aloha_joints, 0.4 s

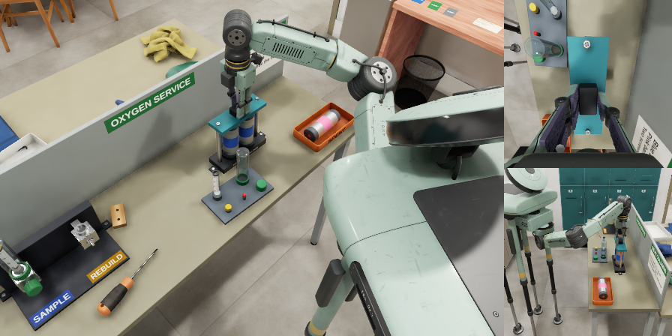R joints 21 112 -72 91 113 -107 -46, 658 233 197, 1 -1 -100, 84 54 0, 28. Torso joints 612. Base. Camera -168 407 961, 61 -16 -78, -23 -97 3
[0.373, 1.961, -1.257, 1.585, 1.970, -1.863, -0.809, 0.23, 0.612, 0.000, 0.000, 0.000]

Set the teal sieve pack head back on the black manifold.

[0.376, 1.957, -1.253, 1.580, 1.979, -1.860, -0.809, 0.00, 0.611, 0.000, 0.000, 0.000]
